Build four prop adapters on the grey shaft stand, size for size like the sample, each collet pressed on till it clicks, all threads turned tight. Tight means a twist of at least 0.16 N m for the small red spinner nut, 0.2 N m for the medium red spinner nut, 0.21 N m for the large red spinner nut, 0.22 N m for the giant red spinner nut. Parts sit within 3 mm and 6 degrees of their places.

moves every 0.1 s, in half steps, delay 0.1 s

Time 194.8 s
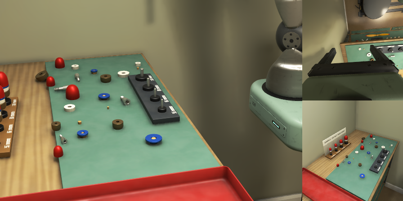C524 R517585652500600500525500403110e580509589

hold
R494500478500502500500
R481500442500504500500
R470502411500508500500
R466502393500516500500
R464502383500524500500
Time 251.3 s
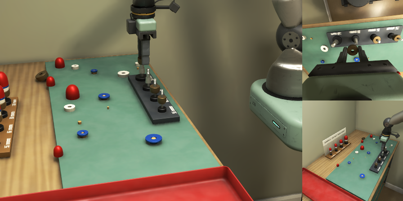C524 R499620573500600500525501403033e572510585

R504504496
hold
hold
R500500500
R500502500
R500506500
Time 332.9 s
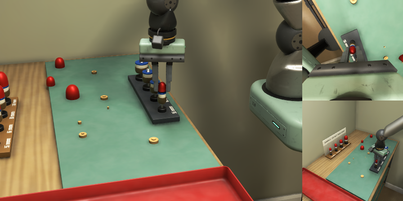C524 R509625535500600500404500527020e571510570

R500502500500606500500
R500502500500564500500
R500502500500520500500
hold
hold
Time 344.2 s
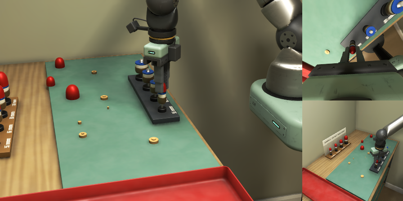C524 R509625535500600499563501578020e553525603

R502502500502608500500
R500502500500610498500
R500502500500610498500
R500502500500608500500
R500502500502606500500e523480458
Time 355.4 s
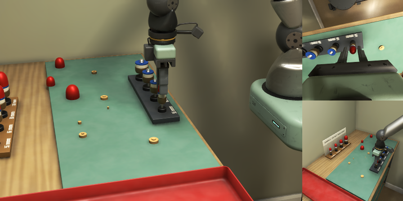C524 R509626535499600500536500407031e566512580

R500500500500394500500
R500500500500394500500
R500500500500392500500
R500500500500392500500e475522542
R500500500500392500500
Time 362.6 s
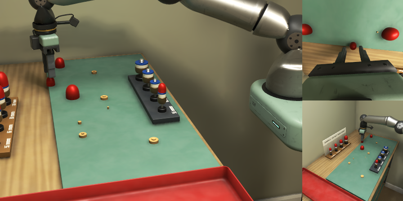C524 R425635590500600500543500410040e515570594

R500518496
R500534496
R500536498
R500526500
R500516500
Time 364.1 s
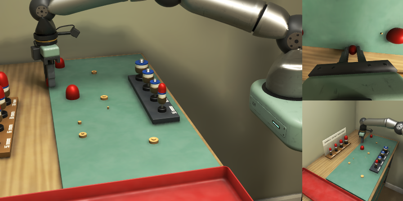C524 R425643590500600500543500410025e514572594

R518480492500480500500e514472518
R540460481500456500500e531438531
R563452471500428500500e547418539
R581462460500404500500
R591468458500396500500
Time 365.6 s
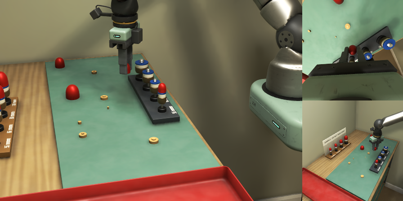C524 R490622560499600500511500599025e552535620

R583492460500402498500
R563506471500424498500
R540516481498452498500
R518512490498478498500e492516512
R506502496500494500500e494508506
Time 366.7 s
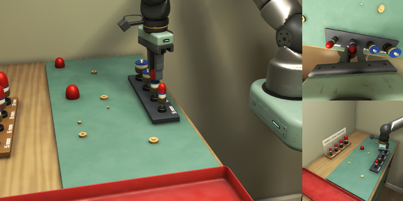C524 R505623553500600500452500588025e553538625

R500510500
hold
R500504498
hold
hold
R500504500498548500500
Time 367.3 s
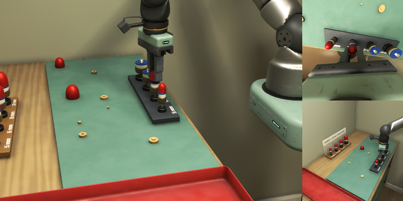C524 R505624553500600500452500588025e552538625

R500504498498598500500
R500504498500614500500
R500504498500614500500
R500504498500616500500
R500504500500616498500
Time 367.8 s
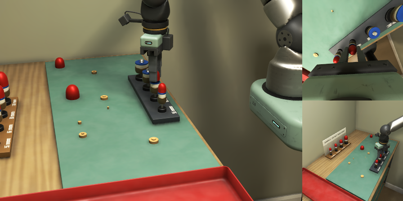C524 R505624553500600500550501586025e560524612

R500504500500616498500e521464446
R500504500502616500500
R500504500502614500500
R500504500500616500500
R500504500500616500500e513480454
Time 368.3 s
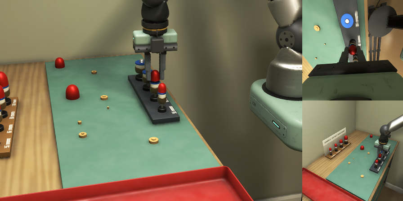C524 R505624553500600500600500494025e566515596

R500504500500616498500
R500504500500616498500
R500504500500616500500
R500504500500616500500
R500504500500616500500e506496474
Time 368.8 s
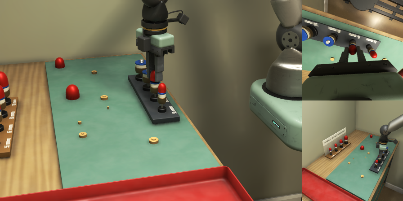C524 R504624553500600500539500408025e570511585

R500504500500614500500
R500504500500616498500
R502504500500616498500
R502504500500616500500
R502504500500614500500
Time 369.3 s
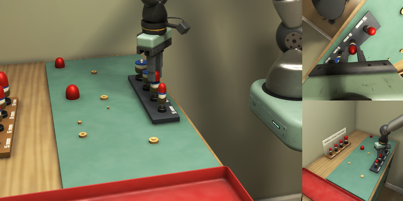C524 R504624553500600500435500424025e571510578

R500504500500616500500e500498490
R500504500500616500500
R500504500500616500500
R500504498500616500500
R500504498500616500500
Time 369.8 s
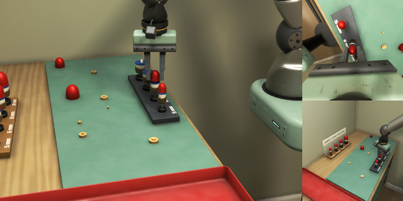C524 R505624553500600500403500524025e572509574

R500504498500616500500
R500504498500606500500
R500504500500566500500
R500504500500524500500
hold
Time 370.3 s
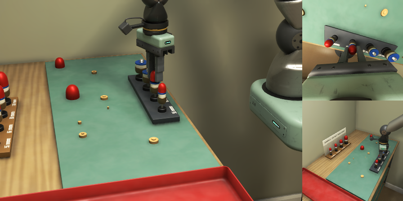C524 R505624553500600500444500583025e573509571

hold
R500500500
hold
hold
hold
R500500500500500500510
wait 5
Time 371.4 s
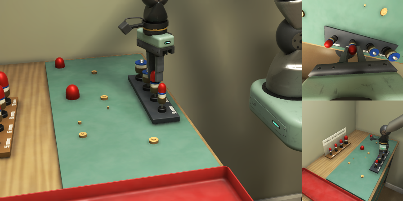C524 R505624553500600500444500583035e573509571

R500500500500498500500
R500502500500464500500
R500504500500420500500
R500502500500398500500
R500500500500394500500
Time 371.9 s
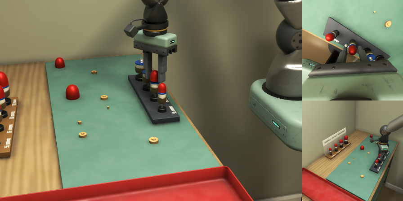C524 R505625553500600500411500545035e573509573

R500500500500394500500
R498502500500394500500
R500500500500394500500e494502518
R500500500500394500500
R500500500500394500500
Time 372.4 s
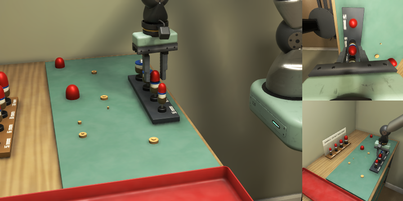C524 R505625553500600500415500447035e572510576

R500500498500394500500
R500500500500394500500
R500500502500394500500
R500500500500394500500e492506524
R500500500500394500500
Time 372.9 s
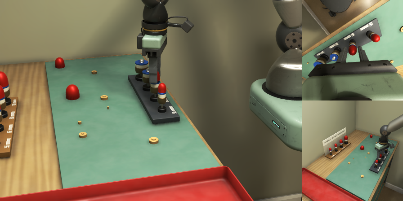C524 R505625553500600500503500400035e570510581

R500500500500394500500
R500500498500394500500
R500500500500394500500e491508530
R500500502500394500500
R500500500500394500500
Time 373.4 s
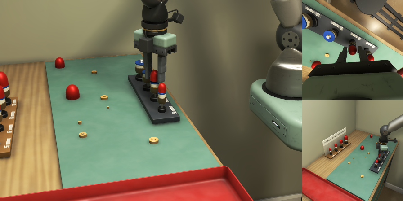C524 R505625553500600499587500451035e568512589

R500500498500394500500
R500500500500394500500e487516542
R500500502500396502500
R500500502500396500500
R502500498500394500500e479528554
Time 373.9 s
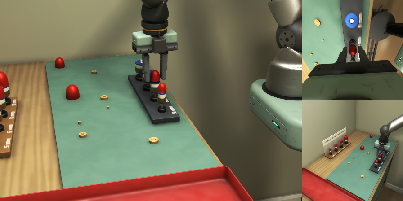C524 R505624553500600500587500549035e565517600

R500500500500394500500
R500500502500398500465
R500500498500432500500
R500502500500474500500
hold
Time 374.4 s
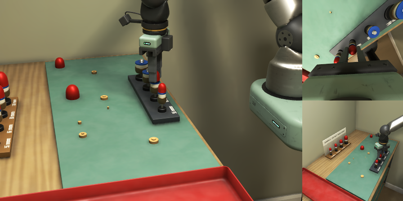C524 R505624553500600500532500595025e560523610

R500500500500504500500
R500502500500538500500
R500502500500582500500
R500502500500604500500
R500502500500610500500
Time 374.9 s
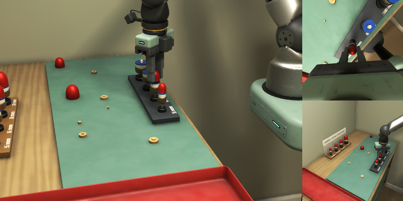C524 R505624553500600500575500566025e564518603

R500502500500608500500e517478452
R500502500500608500500
R500502500500608500500
R500502500502608500500
R500502500500608498500
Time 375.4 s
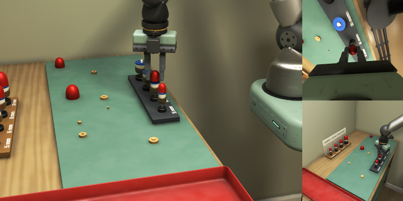C524 R505624553500600500594500467025e568513589

R500502500500608498500e506492474
R500502500500608500500
R502502500500608500500
R502502500500608498500
R502502500500608498500
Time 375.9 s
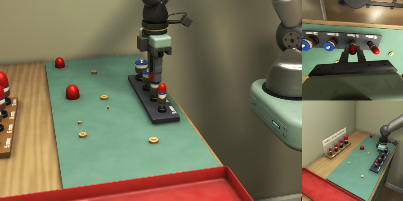C524 R504625553500600500519500402025e571511581

R502502500500608500500
R502502500500608500500e502498488
R500502500500608498500
R500502500500608498500
R502502498500608500500
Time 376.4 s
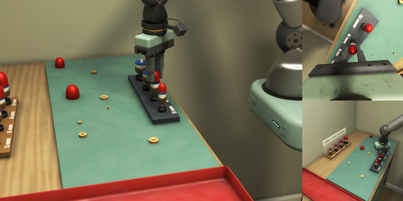C524 R504625553500600500424500435025e571510577

R500502498500608500500
R500502498500608500500
R500502498500608500500
R500502498500608500500
R500502498498608500500e502500496
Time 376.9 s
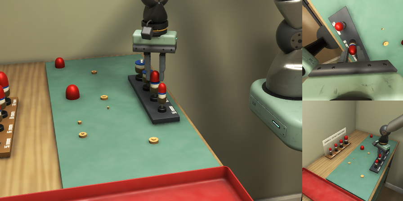C524 R505625553500600500406500534025e572509572

R500502498500608500500
R500502498500606500500
R500502498500570500500
R500502500500526500500
hold
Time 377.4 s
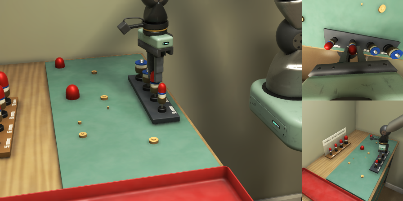C524 R505625553500600500453500588025e573509571

hold
R500502498500498500510
hold
R500500500
hold
R500500500500484500500
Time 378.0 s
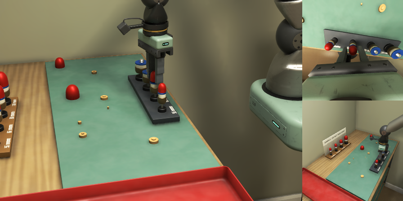C524 R505625553500600500453500588035e573509571

R500500500500440500500
R500500500500404500500
R500500502500394500500
R500500500500392500500
R500500500500392500500e494502518
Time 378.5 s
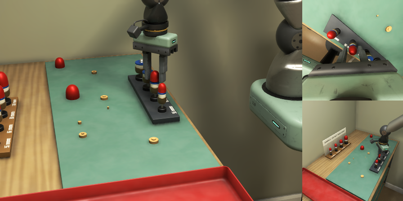C524 R505625553500600500406500534035e573509573

R500500500500392500500
R500500500500392500500
R500500498500392500500
R500500500500392500500
R500500502500392500500
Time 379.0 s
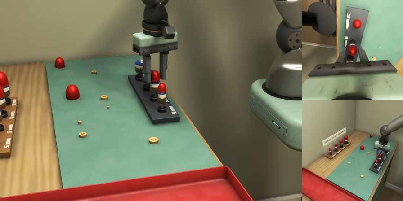C524 R505625553500600500424500436035e572510577

R500500500500392500500e492504522
R500500500500392500500
R500502500500392500500
R500502500500392500500
R500500500500392500500
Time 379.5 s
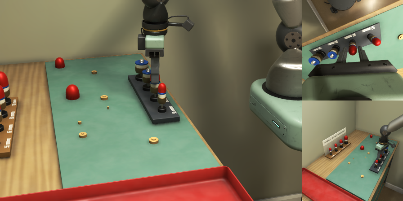C524 R505625553500600499518500402035e570511582

R500500500500392500500e493508528
R500500500500392500500
R500500502500392500500
R500500500500392500500e489512536
R500500498500392500500
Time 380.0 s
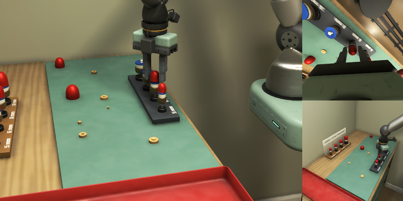C524 R505625553500600500594500467035e568513591

R500500500500392500500
R500500500500392502500e485520548
R500500500500392502500
R500500500500392500500
R500502500500392500500
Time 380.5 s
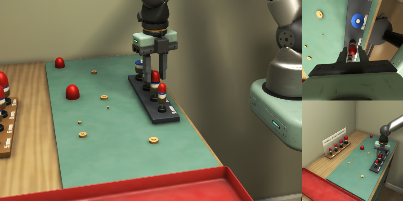C524 R505625553500600500575500566035e563519604

R500502500500410500465
R500500500500454500500
R500500500500488500500
hold
R500500500500518500500
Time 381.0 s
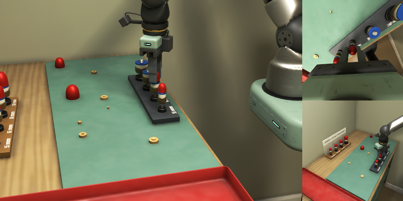C524 R505625553500600500532500595025e560523610

R500500500500560500500
R500500500500596500500e517472456
R500500500500608500500
R500500500500608500500
R500500500500608500500
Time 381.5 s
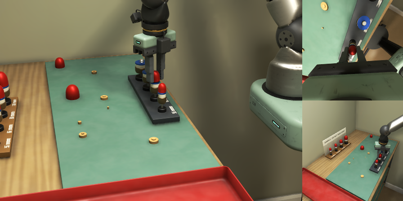C524 R505625553500600499588500548025e565516598

R500500500500606500500
R500500500500606500500
R500500500500608500500e509490466
R500500500500608498500
R500500500500608498500
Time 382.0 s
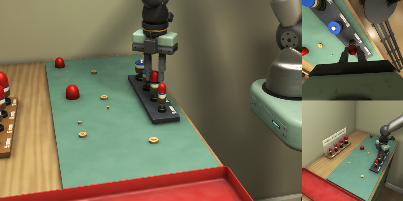C524 R504625553500600499586500448025e569512587

R500500500502608500500
R502500500500608500500
R502500500500608498500
R502500500500608498500
R500500500500608500500e504498488
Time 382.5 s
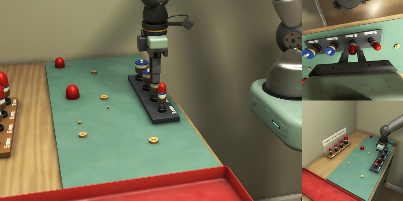C524 R504625553500600500498500400025e571510579

R500500500500608500500
R500500500500608500500
R500500498500608500500
R500500498500608500500
R500500498500608500500
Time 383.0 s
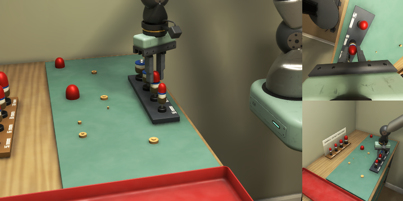C524 R504625553500600500412500452025e572510575

R500500500498608500500
R500500498500608500500
R500500498500608500500
R500500498500608500500e502498496
R500500498500608500500
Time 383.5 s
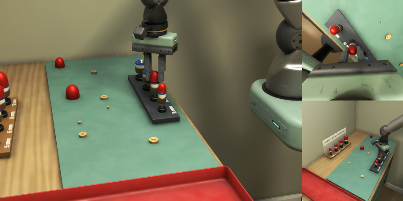C524 R505625553500600500415500553025e572509572

R500500500498590500500
R500500500500548500500
hold
hold
R500500498500500500510
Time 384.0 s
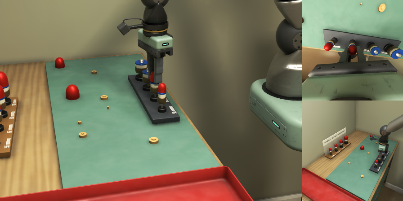C524 R505625553500600500453500588025e573509571

hold
hold
hold
R500500502500496500500
R500500502500462500500
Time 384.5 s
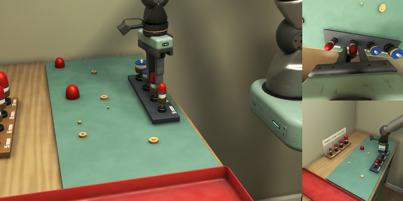C524 R505625553500600500453500588035e573509571

R500500500500418500500
R500500500500396500500
R500500500500394500500
R500500500500392500500
R500500500500392500500e494502518
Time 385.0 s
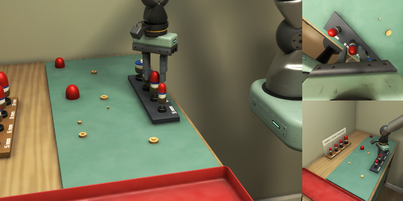C524 R505625553500600500403500524035e572509573

R500500500500392500500
R500500502500392500500
R500500498500392500500
R500500500500392500500
R500500500500392500500
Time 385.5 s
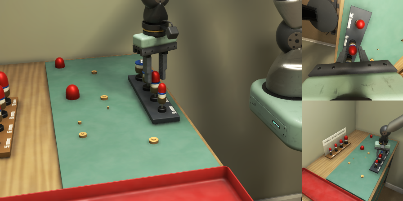C524 R505625553499600500431500428035e571510577

R500500500500392500500e492504522
R500500500500392500500
R500500502500392500500
R500500500500392500500
R500502500500392500500
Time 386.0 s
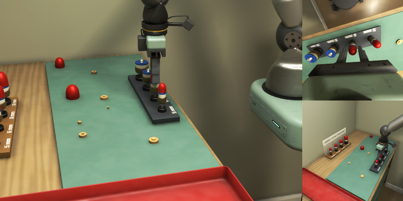C524 R505625553500600499528500404035e570511583

R500502500500392500500e491510530
R500500500502392500500
R500500500500392500500
R500500498500392500500e489512538
R500500502500392500500
